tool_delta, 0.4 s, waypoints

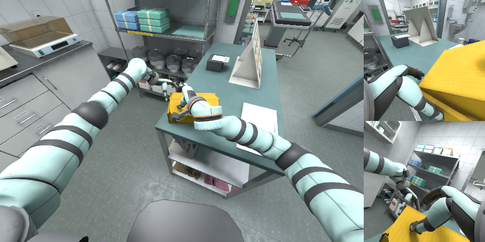R -18 327 378, -43 75 50, 4 -54 84, 56, tips 12 5 105, 18 74 105, 3 74 105. L -48 412 494, 43 75 -50, -64 -13 -76, 81, tips 12 10 103, 18 -89 104, 4 -90 105. Base. Camera 1344, -1 78 62, 100 2 0

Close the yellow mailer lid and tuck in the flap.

R495474510501501500509t500494500i500502500m500502500 L500500500500500500499t500500500i500500500m500500500 B500500500
